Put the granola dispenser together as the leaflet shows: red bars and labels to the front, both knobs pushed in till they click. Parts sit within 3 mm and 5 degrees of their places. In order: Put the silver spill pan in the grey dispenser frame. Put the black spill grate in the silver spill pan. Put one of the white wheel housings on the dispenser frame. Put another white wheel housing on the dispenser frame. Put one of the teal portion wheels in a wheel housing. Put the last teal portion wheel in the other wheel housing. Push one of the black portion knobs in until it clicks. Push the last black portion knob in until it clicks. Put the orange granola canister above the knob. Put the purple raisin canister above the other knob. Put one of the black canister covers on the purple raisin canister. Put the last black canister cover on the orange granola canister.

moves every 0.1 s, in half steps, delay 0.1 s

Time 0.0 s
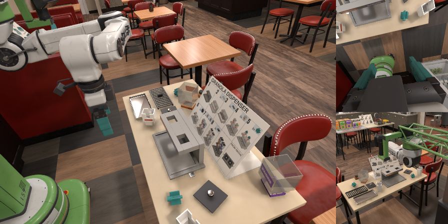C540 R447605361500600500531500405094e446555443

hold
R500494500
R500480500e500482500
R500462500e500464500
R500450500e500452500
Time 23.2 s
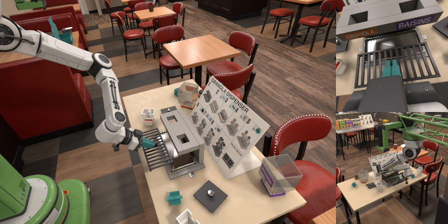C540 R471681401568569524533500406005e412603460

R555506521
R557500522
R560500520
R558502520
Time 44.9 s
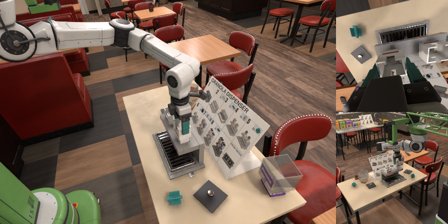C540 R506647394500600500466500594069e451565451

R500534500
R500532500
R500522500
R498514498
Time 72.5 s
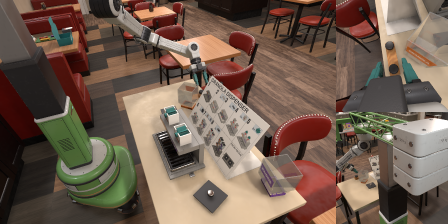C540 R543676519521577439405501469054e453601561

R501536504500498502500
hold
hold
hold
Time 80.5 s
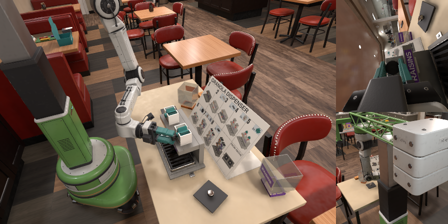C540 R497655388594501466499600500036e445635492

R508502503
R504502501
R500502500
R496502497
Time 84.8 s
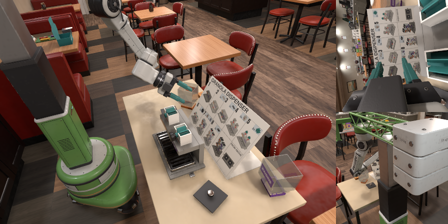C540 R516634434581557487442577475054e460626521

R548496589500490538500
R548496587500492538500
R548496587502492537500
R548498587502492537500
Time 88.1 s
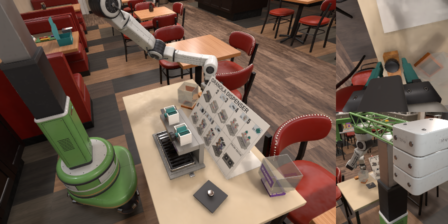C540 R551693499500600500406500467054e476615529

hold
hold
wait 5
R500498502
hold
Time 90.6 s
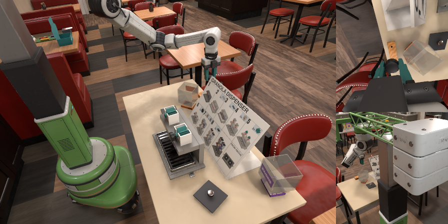C540 R551653499500600500406500467036e479607539

hold
B497500500
B488500500
B476499500
B464498500
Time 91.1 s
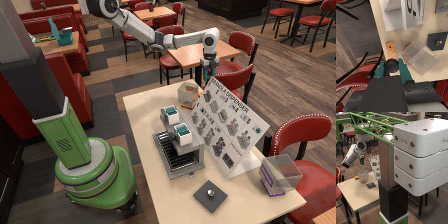C540 R548654498500600500406500467036e477607538

B454497501
B446496501
B440496500
B438496500
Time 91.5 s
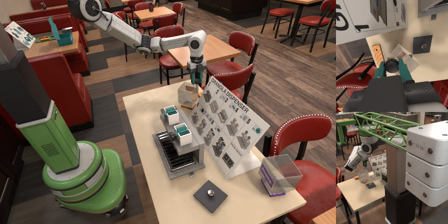C540 R528654490500600500406500467036e459607531

B439497501
B442497501
B448497500
B457497500
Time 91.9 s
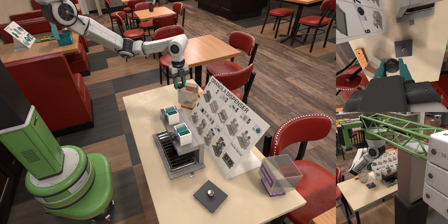C540 R504653481500600500406500467036e434607521

B468498500
B481499500
hold
hold
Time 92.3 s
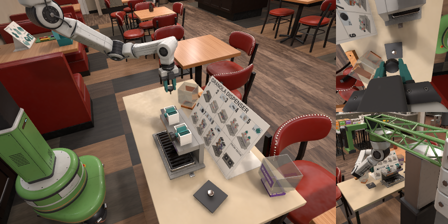C540 R493653477500600500406500467036e421607516

hold
hold
hold
hold
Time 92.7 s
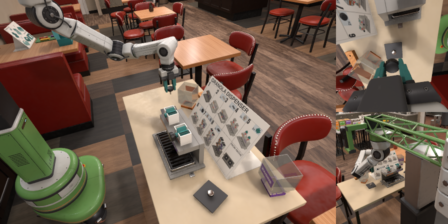C540 R493654477500600500406500467036e421607516

hold
R500484500
R500466500
R500454500e513476516
R499454496500500498500e516466525
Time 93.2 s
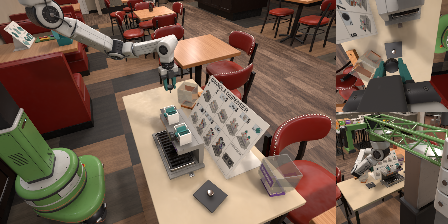C540 R493650477500600500406500466036e422606516

R494452487504500490500e510468528
R487452471507500481500e497484520
R474464447514500464500e478512509
R466480425519502448500e468530497
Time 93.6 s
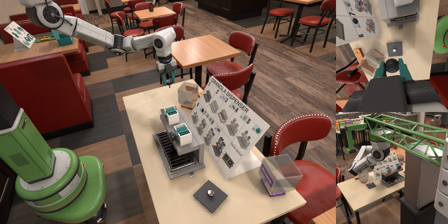C540 R492641474508600503406508467036e423600521

R462490413520502439500e470536487
R460492410521502435500
R460498410523500435500
R462502411523500435500
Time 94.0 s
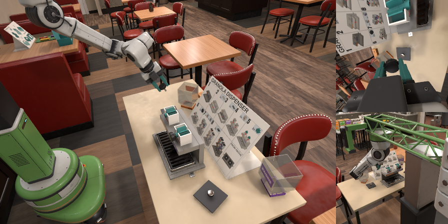C540 R485638457547587516418550472036e418607519

R464506411523500435500
R466512411523502435500
R470530414523502435500e515536413
R473548420521500437500e473562408
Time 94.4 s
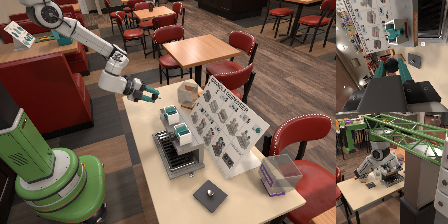C540 R477639439580553527450585483036e422612507

R473558429520500442500e432576410
R478560438518500450500e413572416
R499548457514502464500e423552437
R520536479510502475500e446534459
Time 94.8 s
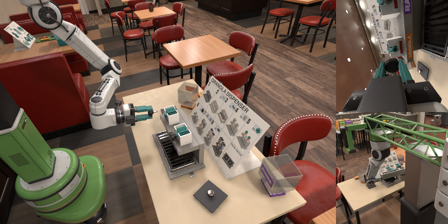C540 R472650424594513532488599495036e411625489

R536520502506500487500e477514482
R539508511
R528500513
hold
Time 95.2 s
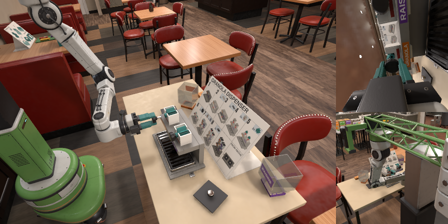C540 R477655421595500531500600500036e404629483

hold
hold
R502500500500498500500
R506500503
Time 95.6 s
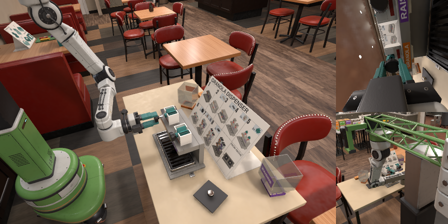C540 R478655422595500531500600500036e405629484

R508500503500498500500
R512500504
R512500502
R512500504
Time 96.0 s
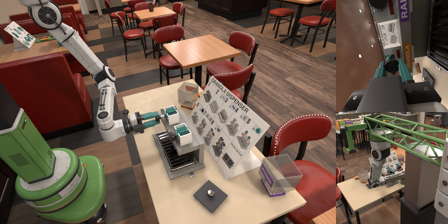C540 R480655423595500533500600500036e405629483

R510500504
R510500504
R512500504
R513500506
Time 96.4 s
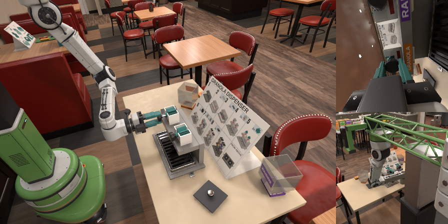C540 R482655423595500532500600500036e405629483

R511500506
R512500504
R512500504
R512500504
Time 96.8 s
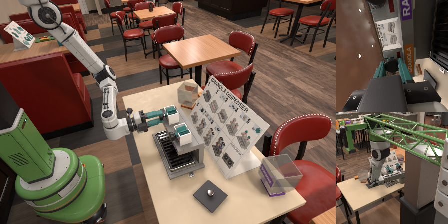C540 R485655424595500533500600500036e406629484

R512500504
R512500504
R512500504
R511500506500500502500
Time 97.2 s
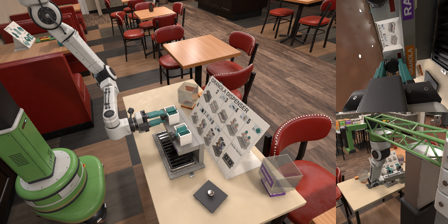C540 R486655425595500533500600500036e407628484

R508500503
R502502502
R498502500
R494502499
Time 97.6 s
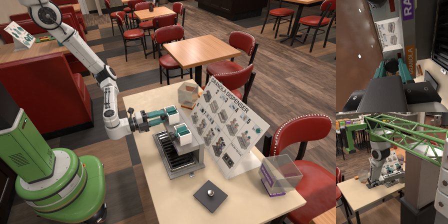C540 R486655425595500532500600500036e407628484

hold
hold
hold
R496502497509500506500
R496502497519500509500
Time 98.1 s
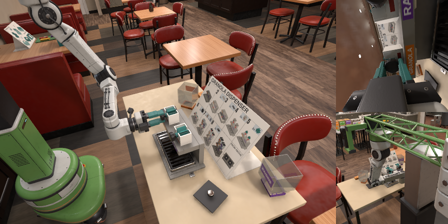C540 R485655425595500533500600500036e407628484

R496502497525500510500
R496502497523500510500
R496502497515500507500
hold
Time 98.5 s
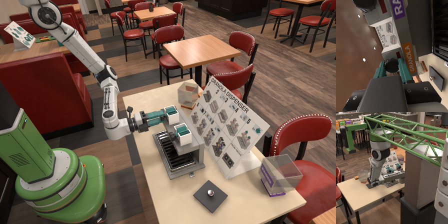C540 R485655424595500533495599515036e408628484

R498502500502500502500
hold
hold
R500500500500500500500
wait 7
R500500500500500500510
R500500500500500500508
hold
hold
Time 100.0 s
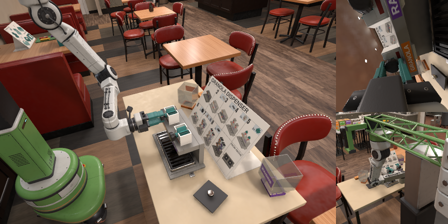C540 R485655424595499533494598518036e408628484

hold
hold
R494498497
R475500492500500502500
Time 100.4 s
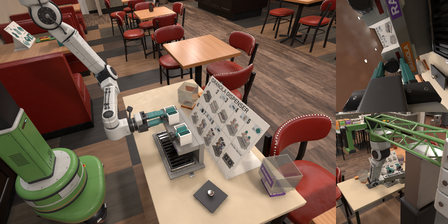C540 R485655424595500533494598518044e408628484

R454494484
R450472486499500504500e471512505
R459446493501502506500e476506520
R482416509503504509500e494494537
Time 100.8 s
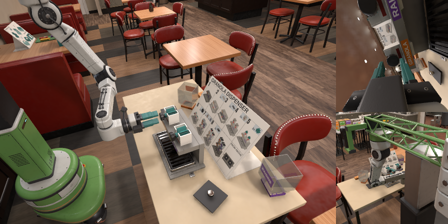C540 R477653422595501532492598518044e405629484

R506406527506506515480e497488552
R529430558510512528500e507474582
R543468582511518540500
R548504599512520549500
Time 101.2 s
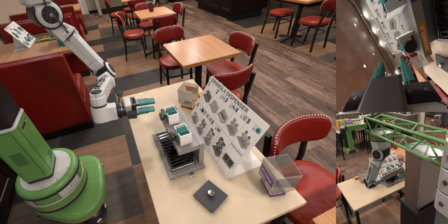C540 R477637427595513528481596522044e404627495

R548526601510522552500
R546538601507522556500
R544540603505520556500
R542538602503518557500
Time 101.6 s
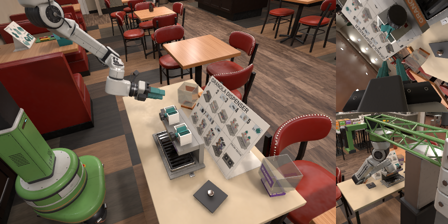C540 R487641448588544516453581534024e408613519

R539538604503516557500
R539536604500516559500
R539536604498514559500e533418544
R539534604496512558500e538428527
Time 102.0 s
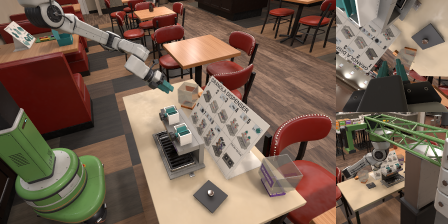C540 R495649469565575508430556544024e412596535

R538534602496510558500e545442510
R536528597497506554500
R530524588496504550500
R524518573495504542500
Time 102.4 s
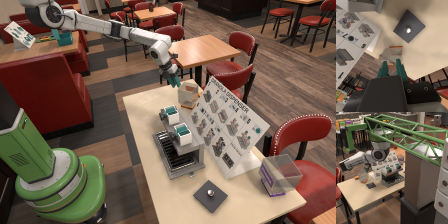C540 R504655491530595503416525548024e421583537

R518516560496502534500
R515512545498502526500
R512510535499502520500
R507504519
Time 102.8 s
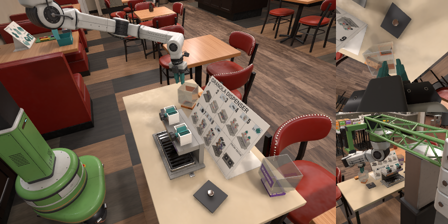C540 R508659504505600500413504549024e430580531

hold
hold
hold
R500504502
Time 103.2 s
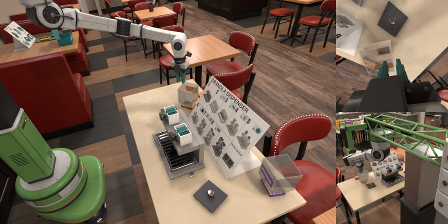C540 R509659506500600500413500550024e432580529

R498528502500498500500
R498552500
R498556500
R500542500500500500476
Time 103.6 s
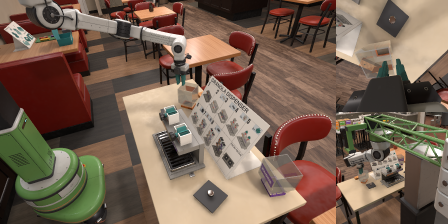C540 R509665506500600500413500549024e432583528

R500526500
R500512500
hold
hold
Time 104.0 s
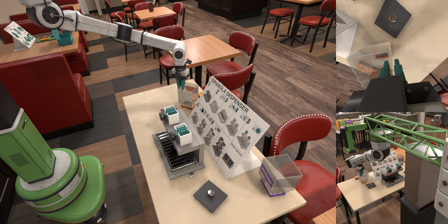C540 R509671506500600500413500549012e433586525

hold
hold
hold
R499474496500498500500e502482511
R496448489500494500500
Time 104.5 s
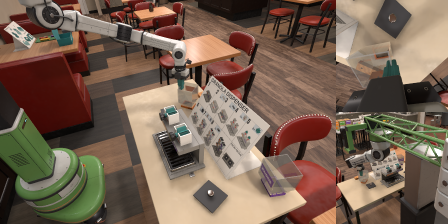C540 R509671506500600500413500549003e433586525

R491426470500480498500
R482420448500464500500
R478412427500450500500
R473410416498442500500
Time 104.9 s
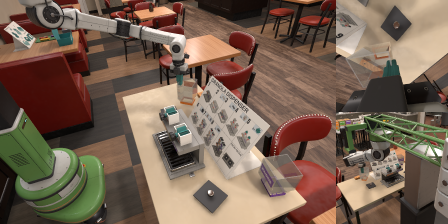C540 R507659500500600501407500537003e432580530

R475410409498438500500e514476500
R477412405498436500500e524476490
R478418399500432500500e532480477
R479426395500428500500e536488465
